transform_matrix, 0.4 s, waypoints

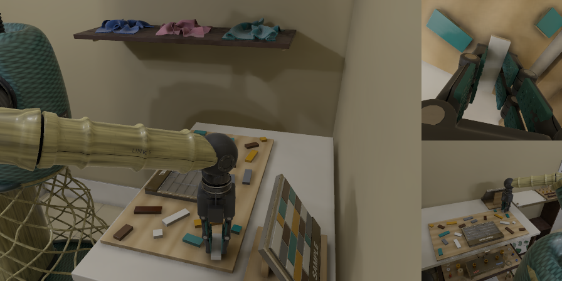R 761 -388 43, -1 0 -100, 100 7 -1, 22. Base. Camera 835 -987 617, -12 88 -46, 99 13 -2
matrix: -0.072 0.997 -0.010 0.761 0.997 0.072 0.000 -0.388 0.001 -0.010 -1.000 0.043; gripper: 0.022
base: 0.000 0.000 0.000

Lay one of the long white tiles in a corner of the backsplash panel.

matrix: -0.040 0.999 -0.008 0.755 0.999 0.040 0.004 -0.345 0.004 -0.008 -1.000 0.073; gripper: 0.018
